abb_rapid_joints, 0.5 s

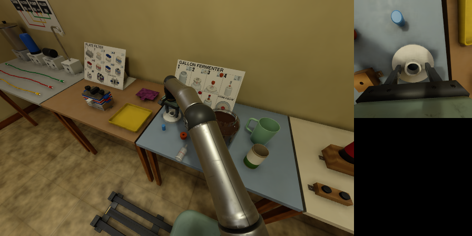R joints -41 61 -2 47 2 71 -129, 580 456 33, 0 0 -100, 21 98 0, 64. Torso joints 396. Base. Camera 7 181 649, 64 27 -72, 39 -92 0
MoveAbsJ [-41.2,61.4,-2.4,47.1,2.2,71.2,-128.8], vmax, fine, tool0;
g_MoveTo 64.0;
Set_torso [396.4];
Set_base [0.0,0.0,0.0];

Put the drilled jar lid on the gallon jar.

MoveAbsJ [-41.2,61.5,-2.4,47.3,2.1,71.0,-128.8], vmax, fine, tool0;
g_MoveTo 24.0;
